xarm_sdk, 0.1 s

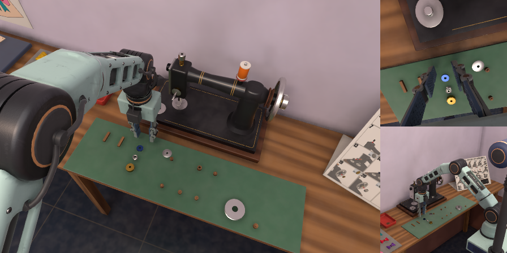R 616 40 50, 0 1 -100, 2 -100 -1, 38. Base. Camera 244 -183 750, 53 12 -84, 31 -95 6
arm.set_servo_cartesian([616.3, 40.3, 49.6, -179.6, 0.1, 1.2])
arm.set_gripper_position(231)
base.move(0.0, 0.0, 0.0)

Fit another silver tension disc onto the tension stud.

arm.set_servo_cartesian([613.1, 27.6, 54.6, -179.6, 0.1, 7.2])
